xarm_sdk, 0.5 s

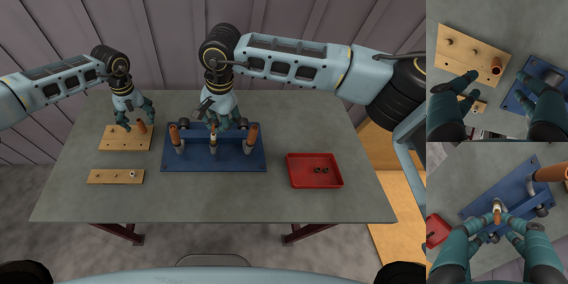R 472 -11 194, 1 1 -100, 57 82 1, 5, tips 18 -10 130, 19 11 131, -19 23 132, -19 -23 132. L 559 252 103, 0 0 -100, 39 -92 0, 59, tips 19 38 131, 19 -37 131, -19 -38 132, -19 38 131. Base. Head 0 57. Camera 125 1 634, 55 0 -84, 0 -100 0
right.set_servo_cartesian([471.9, -10.5, 194.1, 179.5, 0.0, 145.2])
right.set_gripper_position(39)
right.move_thumb(18.4, -10.2, 130.4)
right.move_index(18.6, 11.1, 130.7)
right.move_middle(-18.6, 22.6, 132.0)
right.move_ring(-18.6, -22.9, 132.0)
left.set_servo_cartesian([558.8, 251.9, 102.6, 179.9, 0.2, 22.7])
left.set_gripper_position(453)
left.move_thumb(18.5, 38.2, 130.8)
left.move_index(18.6, -37.5, 131.1)
left.move_middle(-18.6, -37.6, 131.5)
left.move_ring(-18.6, 37.8, 131.0)
base.move(0.0, 0.0, 0.0)
head.move(0.2, 56.7)

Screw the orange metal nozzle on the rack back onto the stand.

right.set_servo_cartesian([471.1, -11.8, 187.1, 179.6, 0.0, 141.2])
right.set_gripper_position(0)
right.move_thumb(18.5, 10.1, 120.2)
right.move_index(18.6, -22.8, 108.7)
right.move_middle(-18.6, 23.1, 132.5)
right.move_ring(-18.6, -23.6, 132.4)
left.set_servo_cartesian([558.8, 251.8, 67.4, 179.9, 0.2, 22.7])
left.set_gripper_position(141)
left.move_thumb(18.5, 15.6, 130.9)
left.move_index(18.6, -16.0, 131.2)
left.move_middle(-18.6, -16.2, 131.0)
left.move_ring(-18.6, 16.2, 131.2)
base.move(0.0, 0.1, 0.0)
